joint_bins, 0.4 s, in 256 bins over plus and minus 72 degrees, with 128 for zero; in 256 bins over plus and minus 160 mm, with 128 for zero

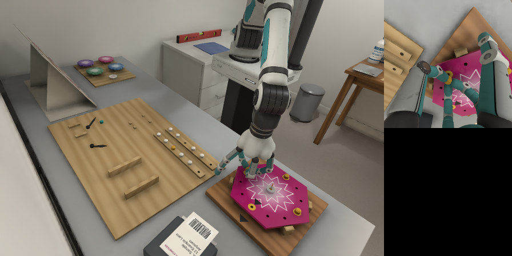R joints -43 41 90 0 49 -32, 494 406 862, 0 0 -100, 26 97 0, 10, tips 0 -12 132, 91 -29 145, 8 11 132, -7 11 132, -89 -29 145. Torso joints 642. Base. Camera 975 635 1378, -56 -57 -60, -75 65 8

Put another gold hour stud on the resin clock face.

128 129 128 128 127 128 0 128 128 128 128 128 128 128 128 128 128 128 128 128 128 128 128 128 128 128
